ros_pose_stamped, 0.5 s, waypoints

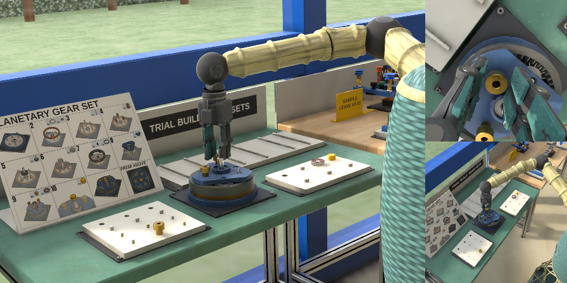R 767 -199 111, 0 0 -100, -99 -15 0, 31. Camera -224 1076 615, 59 -75 -28, -79 -61 -6
pose: {position: {x: 0.7673, y: -0.1990, z: 0.1113}, orientation: {x: 0.760, y: -0.650, z: -0.003, w: 0.001}}
gripper: {position: 0.0308}

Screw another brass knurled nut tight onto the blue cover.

pose: {position: {x: 0.7672, y: -0.1991, z: 0.1106}, orientation: {x: 0.981, y: -0.195, z: -0.002, w: -0.001}}
